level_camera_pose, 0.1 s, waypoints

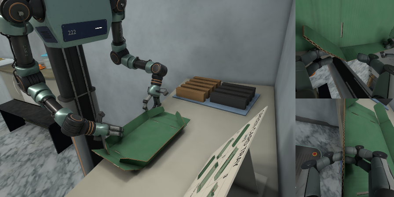R -180 521 730, 67 59 46, 73 -42 -53, 0, tips 0 -9 129, 12 6 130, -12 6 130. L -36 502 891, -30 86 -41, -51 -51 -69, 50, tips 0 34 131, 12 -33 132, -12 -33 132. Base. Camera 547, -4 43 90, 100 9 0
R455630433567559546573458447000t500500500i500500500m500500500 L491626473470586459449449431050t500500500i500500500m500500500 B500500500

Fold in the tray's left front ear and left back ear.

R455630433567559546574458447000t500510494i500490493m500491495 L491625464471587459449450430049t500498499m500501500
